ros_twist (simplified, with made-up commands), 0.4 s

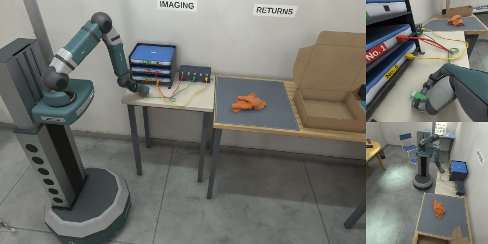R 336 449 805, -22 68 -70, 96 3 -27, 10, tips 23 14 123, 20 39 115, 5 40 64. Base. Camera 739 -951 1740, -7 77 -64, 99 11 2

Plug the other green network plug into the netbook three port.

twist: {linear: {x: -0.001, y: 0.001, z: 0.047}, angular: {x: 0.00, y: 0.00, z: 0.00}}
gripper: {position: 0.000}
thumb: {thumb_x: -0.008, thumb_y: 0.010, thumb_z: 0.002}
index: {index_x: 0.002, index_y: 0.008, index_z: 0.004}
middle: {middle_x: 0.000, middle_y: 0.000, middle_z: 0.000}
cmd_vel: {linear: {x: 0.000, y: 0.000}, angular: {z: 0.000}}
